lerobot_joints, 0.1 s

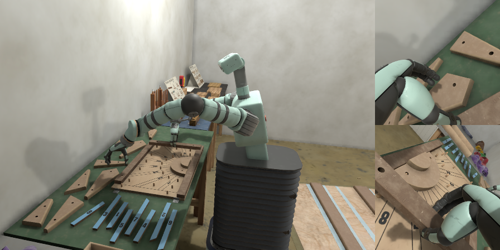R joints 82 28 -56 103 100 -81 18, 440 95 68, 0 0 -100, 0 100 0, 28, tips 13 18 104, 18 58 105, 4 59 105. L joints -54 146 42 80 105 -31 55, 641 388 68, 0 0 -100, -99 -17 0, 68, tips 13 1 104, 18 -79 106, 3 -79 105. Torso joints 144. Base. Camera 114 1405 638, 18 -93 -32, -98 -21 4
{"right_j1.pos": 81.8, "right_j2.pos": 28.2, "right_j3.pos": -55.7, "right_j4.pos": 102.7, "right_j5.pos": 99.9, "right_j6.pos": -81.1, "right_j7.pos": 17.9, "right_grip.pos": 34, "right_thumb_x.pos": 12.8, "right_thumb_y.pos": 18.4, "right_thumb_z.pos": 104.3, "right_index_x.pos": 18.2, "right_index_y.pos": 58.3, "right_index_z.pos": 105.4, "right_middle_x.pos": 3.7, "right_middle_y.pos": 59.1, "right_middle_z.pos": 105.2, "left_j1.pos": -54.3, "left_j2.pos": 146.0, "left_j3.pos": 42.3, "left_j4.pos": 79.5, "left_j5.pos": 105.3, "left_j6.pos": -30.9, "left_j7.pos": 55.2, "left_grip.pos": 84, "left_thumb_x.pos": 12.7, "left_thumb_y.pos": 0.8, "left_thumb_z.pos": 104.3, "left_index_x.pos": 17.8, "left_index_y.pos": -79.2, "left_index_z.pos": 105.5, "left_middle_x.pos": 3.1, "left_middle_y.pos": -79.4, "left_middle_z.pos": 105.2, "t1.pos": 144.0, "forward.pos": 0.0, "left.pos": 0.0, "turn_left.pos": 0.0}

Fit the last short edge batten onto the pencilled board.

{"right_j1.pos": 81.8, "right_j2.pos": 28.2, "right_j3.pos": -55.7, "right_j4.pos": 102.6, "right_j5.pos": 100.0, "right_j6.pos": -81.1, "right_j7.pos": 17.8, "right_grip.pos": 16, "right_thumb_x.pos": 14.7, "right_thumb_y.pos": 38.4, "right_thumb_z.pos": 98.8, "right_index_x.pos": 17.5, "right_index_y.pos": 45.9, "right_index_z.pos": 102.0, "right_middle_x.pos": 3.8, "right_middle_y.pos": 52.6, "right_middle_z.pos": 103.4, "left_j1.pos": -54.4, "left_j2.pos": 146.0, "left_j3.pos": 42.4, "left_j4.pos": 79.4, "left_j5.pos": 105.4, "left_j6.pos": -30.9, "left_j7.pos": 55.0, "left_grip.pos": 84, "left_thumb_x.pos": 12.9, "left_thumb_y.pos": 0.4, "left_thumb_z.pos": 104.3, "left_index_x.pos": 17.6, "left_index_y.pos": -79.6, "left_index_z.pos": 105.5, "left_middle_x.pos": 3.1, "left_middle_y.pos": -79.5, "left_middle_z.pos": 105.2, "t1.pos": 144.1, "forward.pos": 5.4, "left.pos": 62.3, "turn_left.pos": 0.1}
